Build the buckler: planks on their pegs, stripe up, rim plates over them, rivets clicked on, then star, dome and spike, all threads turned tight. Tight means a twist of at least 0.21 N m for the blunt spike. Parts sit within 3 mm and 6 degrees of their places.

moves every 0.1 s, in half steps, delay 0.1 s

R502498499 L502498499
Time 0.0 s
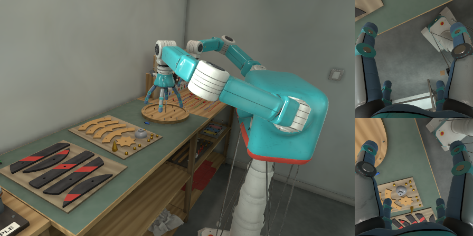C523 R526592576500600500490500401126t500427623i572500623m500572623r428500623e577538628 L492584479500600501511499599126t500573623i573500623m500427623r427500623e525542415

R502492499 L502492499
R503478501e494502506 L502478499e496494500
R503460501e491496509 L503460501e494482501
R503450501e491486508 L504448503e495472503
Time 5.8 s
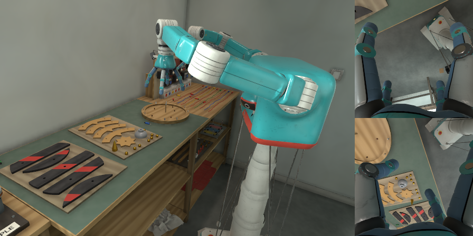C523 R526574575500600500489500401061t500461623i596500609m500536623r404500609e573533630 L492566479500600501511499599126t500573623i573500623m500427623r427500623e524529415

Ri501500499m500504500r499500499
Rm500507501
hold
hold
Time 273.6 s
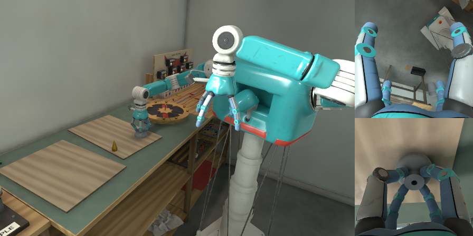C523 R458652548500600500599500511029t500479623i522500623m500522623r479500623e501596606 L533565407499600500435499576126t500573623i573500623m500427623r427500623e601531388

R500490500i484500493m500484493
R500476500t500509496
R505456508500502500500
R510438523500506500500
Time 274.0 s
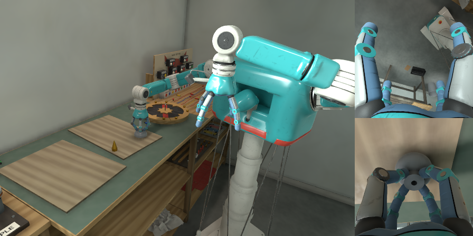C523 R458651547500600500599500511026t500480622i520500622m500520622r481500622e501595606 L533565407499600500435499576126t500573623i573500623m500427623r427500623e601531388

R518440545500514500500e522468540
R528458568500522500500e541470553
R538472589500530500500e564472567
R543478605500536500500e581472571
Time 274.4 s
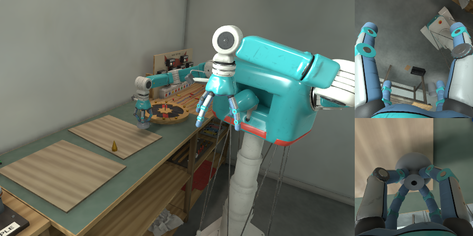C523 R462640557500600500600500501026t500480622i520500622m500520622r481500622e506588614 L533565407500600500435499576126t500573623i573500623m500427623r427500623e601531388

R546480616500540500500e596482568
R549480620500540500500
R547480622500540500500
R547480622502540500500
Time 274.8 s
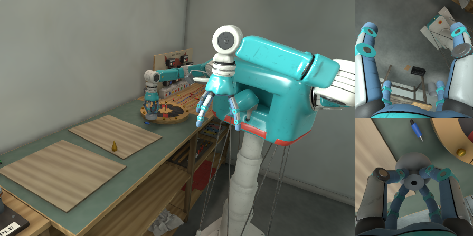C523 R471636581500600499596500473026t500480622i520500622m500520622r481500622e526584629 L533565407500600500435499576126t500573623i573500623m500427623r427500623e601531388

R547480622502542500500
R547480620500540500500
R544482615500538500500
R539484599502532498500
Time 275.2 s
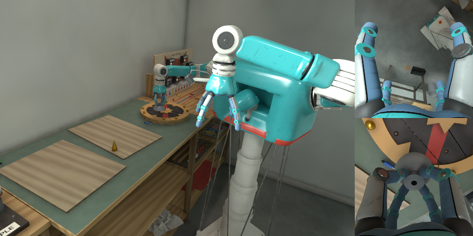C523 R481632607500600499583500445026t500480622i520500622m500520622r481500622e548582635 L533565407500600500435499576126t500573623i573500623m500427623r427500623e601531388

R529486576502526498500
R518490551500518500500
R510494527500510500500
hold
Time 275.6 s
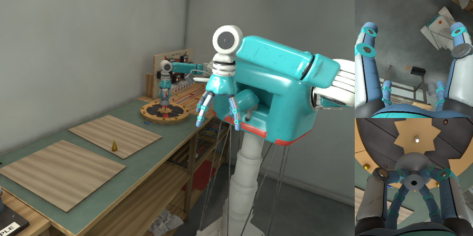C523 R488629624500600500571499430026t500480622i520500622m500520622r481500622e558580636 L533565407499600500435499576126t500573623i573500623m500427623r427500623e601531388

R502498502502500500500
hold
hold
hold
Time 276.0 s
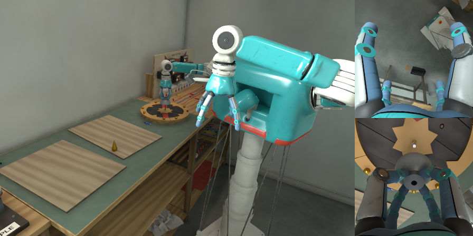C523 R488629625501600500570500428026t500480622i520500622m500520622r481500622e559580636 L533565407499600500435499576126t500573623i573500623m500427623r427500623e601531388

hold
R500498500
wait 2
R501500514
R501504530
R502506544
R502508550e506516495
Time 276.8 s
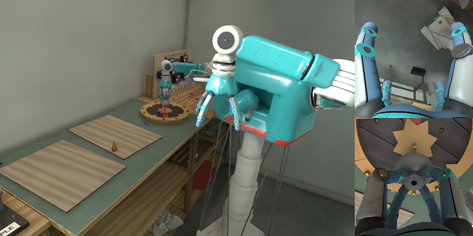C523 R488630628501600500570500428026t500480622i520500622m500520622r481500622e560580636 L533565407499600500435499576126t500573623i573500623m500427623r427500623e601531388

R501512536e503528492
R501516516e501526492
R501514506e501520494
R500512502e502512496
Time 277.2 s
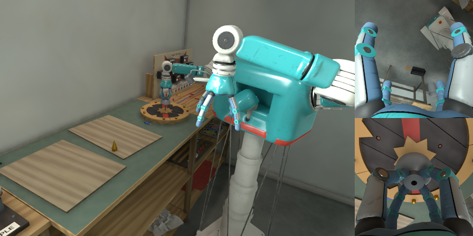C523 R489633636501600500570500428026t500480622i520500622m500520622r481500622e560584635 L533565407499600500435499576126t500573623i573500623m500427623r427500623e601531388

hold
hold
R502498500
hold
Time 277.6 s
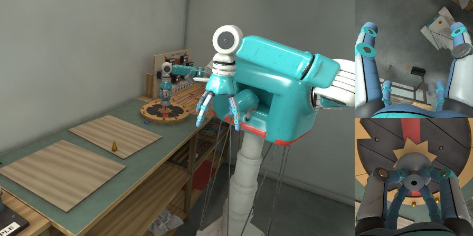C523 R489635636501600500570500429026t500480622i520500622m500520622r481500622e560586635 L533565407499600500435499576126t500573623i573500623m500427623r427500623e601531388

R500500500
R500508500
R500516500
R502528500
R502536500
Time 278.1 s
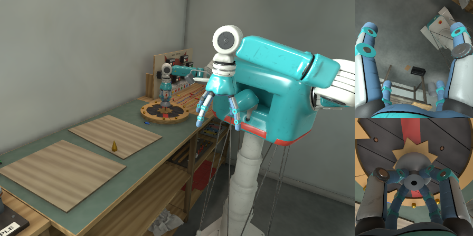C523 R489637636501600500570500428026t500480622i520500622m500520622r481500622e560587634 L533565407499600500435499576126t500573623i573500623m500427623r427500623e601531388

R502534500
R502530498
R500520500
R500512500
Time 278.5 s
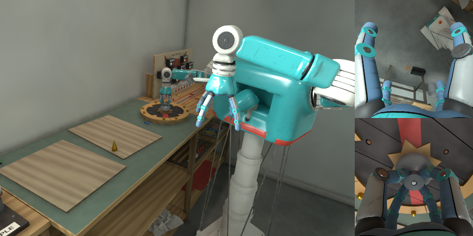C523 R489645636501600500570500429026t500480622i520500622m500520622r481500622e561590633 L533565407499600500435499576126t500573623i573500623m500427623r427500623e601531388

R500504500
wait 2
Rt500507497i488500495m500489495r511500496
Rt500502499i496500499m500496499r504500499
Rt500499500i501500500m500501500r499500500
Rt500498500i502500500m500502500r498500500
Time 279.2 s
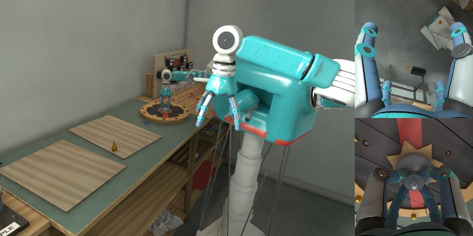C523 R489647636501600500570500429027t500480622i521500623m500520623r480500623e560590633 L533565407499600500435499576126t500573623i573500623m500427623r427500623e601531388

Rt500497500i503500500m500503500r497500500
hold
hold
Rt500499500i502500500m500502500r497500500
R502496500t500498500m500502500
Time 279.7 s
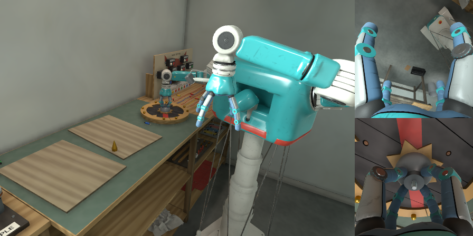C523 R489647636501600500570500429033t500476623i524500623m500523623r477500623e560590633 L533565407499600500435499576126t500573623i573500623m500427623r427500623e601531388

R502484500m500502500
R500468496i501500500
R490456477498498502500r499500500
R482454455498494502500
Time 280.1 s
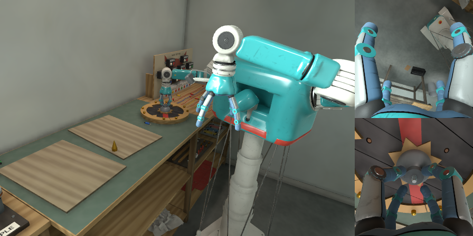C523 R489643635500600500570500429037t500475623i525500623m500525623r475500623e560589633 L533565407499600500435499576126t500573623i573500623m500427623r427500623e601531388

R470468428500490500500
R460486407500490500500
R452496390500488500500e433520488
R449498378500486500500e418522481
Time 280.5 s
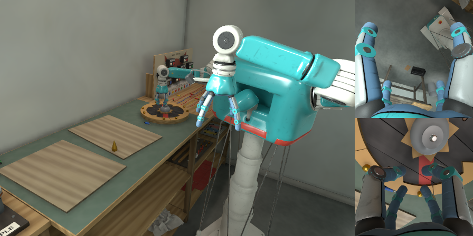C523 R481638618500600500575500433037t500475623i525500623m500525623r475500623e553588634 L533565407499600500435499576126t500573623i573500623m500427623r427500623e601531388

R447498374500484500500e406506480
R447498374500484500500e398486481
R447498374498484500500e393488469
R449496374498486500500e394500453
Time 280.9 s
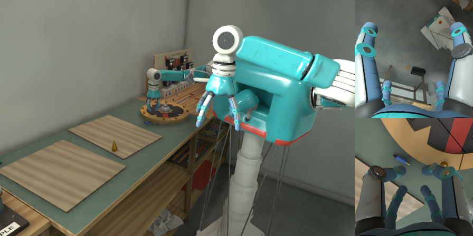C523 R470638591500600500582500443037t500475623i525500623m500525623r475500623e534589630 L533566407499600500435499576126t500573623i573500623m500427623r427500623e601531388

R447496374498486500500e394510439
R447498376500486500500e399514428
R447498374500484502500e404518416
R445496372498484502500e410516408
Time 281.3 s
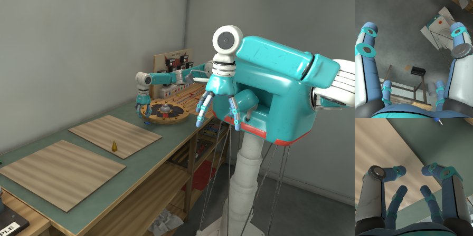C523 R458638563500600501588500452037t500475623i525500623m500525623r475500623e511591617 L533565407499600500435499576126t500573623i573500623m500427623r427500623e601531388

R447496372498484500500e413502403
R447496374498486500500
R445496374498486502500
R447496374498484500500
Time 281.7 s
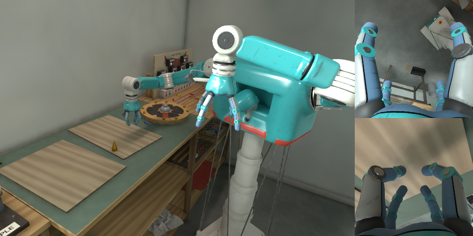C523 R446638536500600500593500463037t500475623i525500623m500525623r475500623e492592596 L533565407499600500435499576126t500573623i573500623m500427623r427500623e601531388

R449494378498484500500
R454496390498486502500
R462500411500490502500
R472506436500492502500
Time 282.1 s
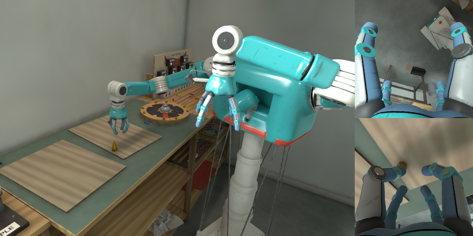C523 R436638510500600500596500473037t500475623i525500623m500525623r474500623e482593570 L533566407499600500435499576126t500573623i573500623m500427623r427500623e601531388

R485516465
R495524488
R500516498
hold
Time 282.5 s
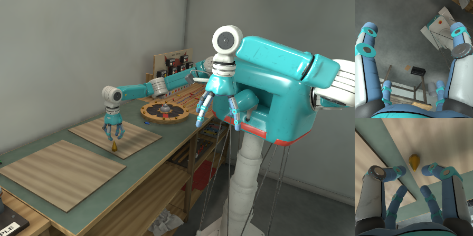C523 R432642503500600500597500476037t500475623i525500623m500525623r474500623e480592559 L533565407499600500435499576126t500573623i573500623m500427623r427500623e601531388

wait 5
R502496502
hold
hold
R502508504500498500500
R501522506500496500500
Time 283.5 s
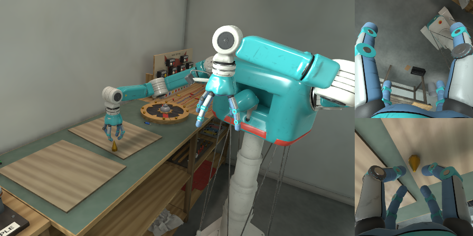C523 R433642503500600500597500476037t500475623i525500623m500525623r474500623e480592559 L533565407499600500435499576126t500573623i573500623m500427623r427500623e601531388

R501532506500496498500
R501536506500496498500
R500536504
R502532502
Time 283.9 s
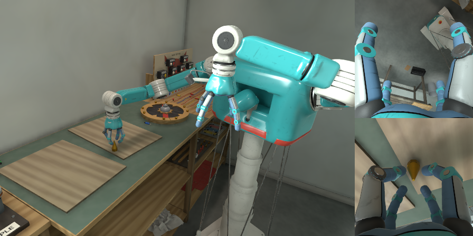C523 R432648504501600500598499478037t500475623i525500623m500525623r474500623e481594558 L533565407499600500435499576126t500573623i573500623m500427623r427500623e601531388

R502530502
R500528502
R500526502
R502520502
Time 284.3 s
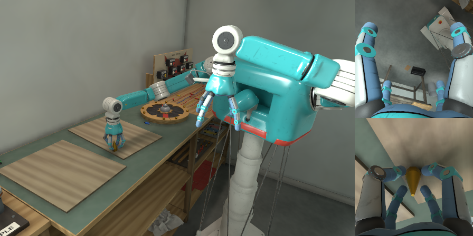C523 R432656505501600500598499479037t500475623i525500623m500525623r474500623e482597557 L533565407499600500435499576126t500573623i573500623m500427623r427500623e601531388

R502510502
hold
hold
Re504508498
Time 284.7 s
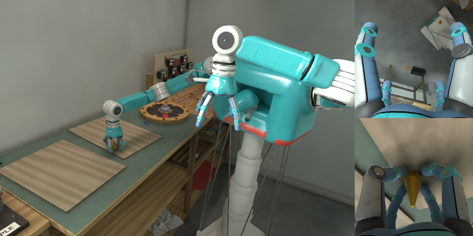C523 R432659505501600500598499479037t500475623i525500623m500525623r474500623e483598557 L533565407499600500435499576126t500573623i573500623m500427623r427500623e601531388

R500498500e511516493
Re513520489
Re513520489
R502496502e511518491
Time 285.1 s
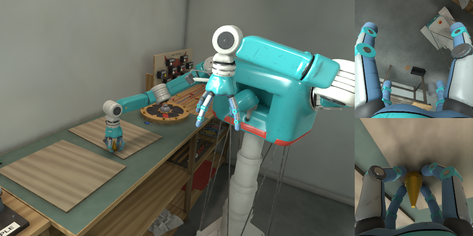C523 R432659504501600500598499479037t500475623i525500623m500525623r475500623e484600555 L533565407499600500435499576126t500573623i573500623m500427623r427500623e601531388

Re508510495
hold
hold
hold
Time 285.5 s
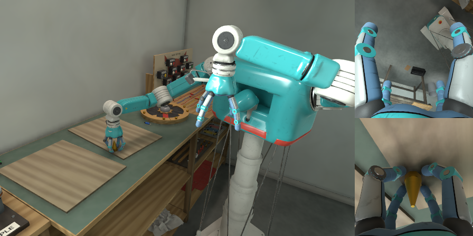C523 R432659505501600500598499479037t500475623i525500623m500525623r475500623e486603554 L533565407499600500435499576126t500573623i573500623m500427623r427500623e601531388

Rt500507500i492500500m500492500r508500500
Rt500511500i489500500m500489500r511500500
Rt500509500i492500500m500492500r508500500
Rt500503499i493500498m500493498r506500498
Rt500506496i488500494m500487493r512500494
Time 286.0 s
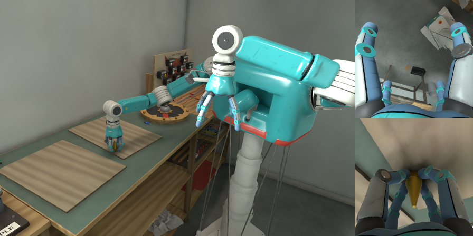C523 R432659505501600500598499479023t500482623i518500623m500518623r482500623e486603554 L533565407499600500435499576126t500573623i573500623m500427623r427500623e601531388

Rt500512493i481500489m500481489r519500489
R502490502i482500490
R502476502i483500491m500483491
R505456510500494502500r517500491
R512438523500484500500
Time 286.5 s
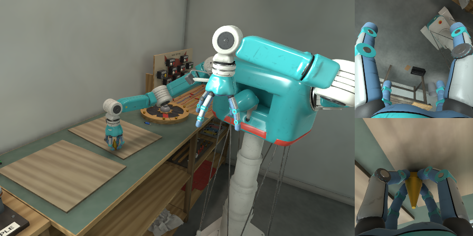C523 R432656505500600500598500479020t500483622i517500622m500517622r483500622e486602554 L533565407499600500435499576126t500573623i573500623m500427623r427500623e601531388

R520442546500472500500
R528462570500458500500
R538480589500444500500e519502599
R545486602500434498500e528496612
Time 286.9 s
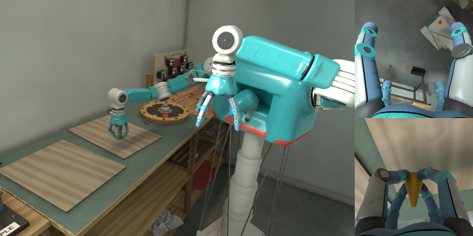C523 R437646516500600500600500504020t500483622i517500622m500517622r483500622e485601567 L533565407499600500435499576126t500573623i573500623m500427623r427500623e601531388

R548488608500428498500e534484617
R548488612500426500500
R548488612500428500500
R548486612502428498500
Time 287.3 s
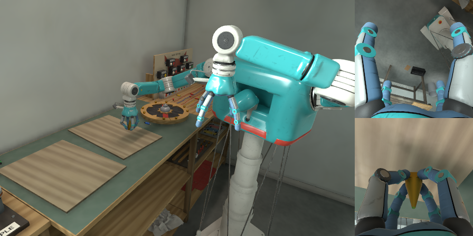C523 R447644540499600499584501554020t500483622i517500622m500517622r483500622e493597592 L533565407500600500435499576126t500573623i573500623m500427623r427500623e601531388

R548486612502426498500e555444600
R546488610500426498500e562444591
R548490612500426500500e570440584
R548490610500426500500e573442574
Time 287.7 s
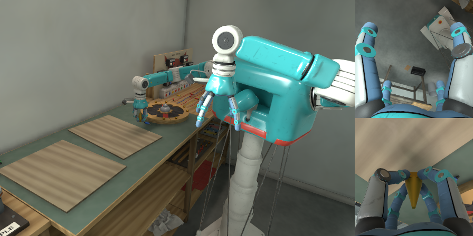C523 R457642564500600499544501590020t500483622i517500622m500517622r483500622e505585615 L533565407500600500435499576126t500573623i573500623m500427623r427500623e601531388

R548490612502426498500e580454565
R548490612502428498500
R548490612500428498500
R546488612500426500500
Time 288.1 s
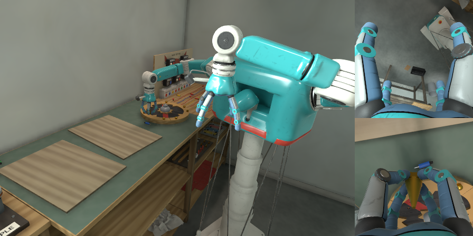C523 R467640588500600499491501600020t500483622i517500622m500517622r483500622e522575629 L533565407500600500435499576126t500573623i573500623m500427623r427500623e601531388

R546488612502426500500e589498530
R546488614502426500500e594534518
R546488616502426500500e593558506
R546490614502426500500e580550499
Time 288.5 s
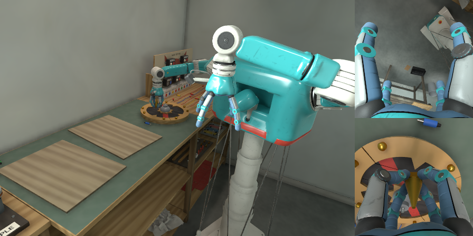C523 R476638613500600499441500581020t500483622i517500622m500517622r483500622e542575636 L533565407500600500435499576126t500573623i573500623m500427623r427500623e601531388

R543490605502430498500e562534497
R538490593502438498500e546508500
R530492572500450500500e532490503
R520494548500466500500
